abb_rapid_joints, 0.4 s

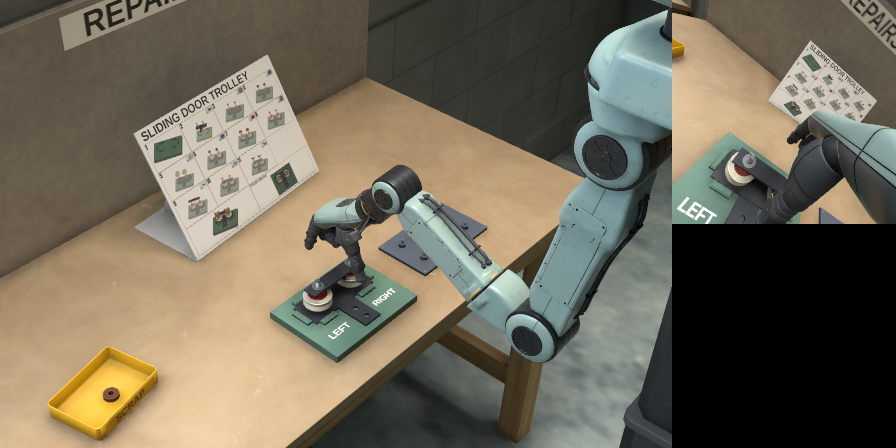R joints -1 4 114 -2 -80 2, 598 21 116, 4 -2 -100, 100 -2 4, 82, tips 20 -13 148, 20 124 149, 8 52 90, -14 49 79. Torso joints 778. Base. Camera -394 1164 1390, 51 -60 -62, -75 -66 1
MoveAbsJ [-1.1,4.5,114.4,-2.1,-79.8,1.5], vmax, fine, tool0;
g_MoveTo 82.0;
Set_thumb [19.7,-13.0,147.5];
Set_index [19.5,123.9,148.8];
Set_middle [7.7,52.3,90.0];
Set_ring [-13.6,48.5,79.3];
Set_torso [778.0];
Set_base [0.0,0.0,0.0];

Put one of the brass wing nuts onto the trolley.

MoveAbsJ [4.1,5.2,114.2,2.0,-80.9,-4.2], vmax, fine, tool0;
g_MoveTo 60.8;
Set_thumb [19.9,2.1,148.6];
Set_index [19.7,107.2,150.0];
Set_middle [7.6,52.2,90.1];
Set_ring [-13.6,48.7,79.0];
